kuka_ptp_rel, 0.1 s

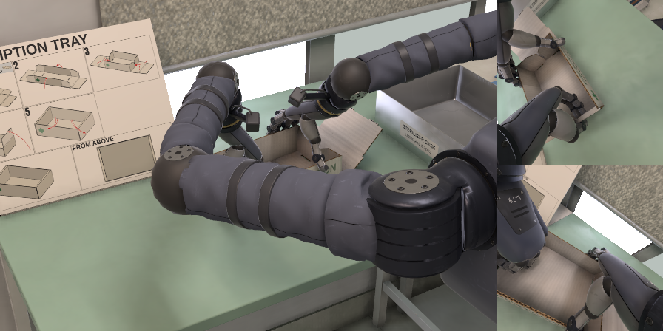R joints 91 19 -105 89 55 -59 85, 613 2 49, -2 14 -99, 100 1 -2, 96, tips 14 -36 106, 21 127 109, 4 128 110, -13 126 109, -29 120 90. L joints 79 29 -82 71 88 -82 -48, 591 165 36, -1 44 -90, -1 90 44, 7, tips 16 -38 121, 23 -59 123, 6 -61 122, -10 -41 58, -22 -41 53. Torso joints 677. Base. Camera -473 782 882, 72 -44 -54, -53 -84 -1

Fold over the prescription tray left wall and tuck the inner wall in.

L: PTP_REL {A1 -0.54, A2 0.87, A3 0.94, A4 0.24, A5 1.01, A6 0.53, A7 -1.12}
L: GRIP(0.0)
